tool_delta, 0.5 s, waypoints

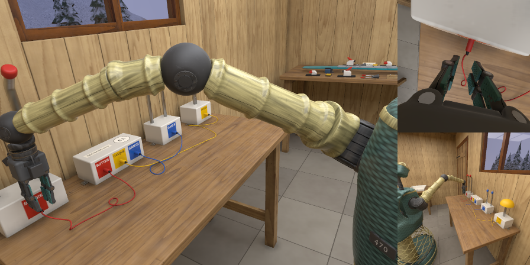R -506 450 665, -2 100 1, 57 1 82, 30. Base. Camera 548, -3 38 92, 100 8 0

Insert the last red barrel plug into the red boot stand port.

R424500445500500500500 B500500500
